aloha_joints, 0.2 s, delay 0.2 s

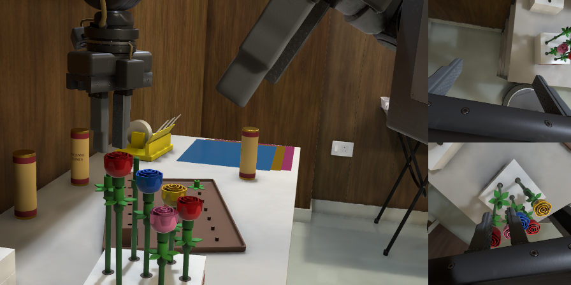R joints 115 -3 -122 68 -68 35 28, 605 -52 266, 0 0 -100, -74 -68 0, 24. L joints -30 128 49 122 -56 15 134, 510 311 408, 44 -22 -87, -45 -89 0, 110. Torso joints 783. Base. Camera 617 683 451, -20 -95 -24, -98 19 6
[-0.517, 2.235, 0.863, 2.132, -0.983, 0.262, 2.341, 1.00, 2.003, -0.049, -2.131, 1.182, -1.185, 0.617, 0.485, 0.22, 0.783, 0.000, 0.000, 0.000]

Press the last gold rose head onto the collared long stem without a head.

[-0.519, 2.238, 0.864, 2.131, -0.982, 0.262, 2.343, 1.00, 2.068, -0.159, -2.126, 1.068, -1.244, 0.733, 0.459, 0.43, 0.783, 0.000, 0.000, 0.000]
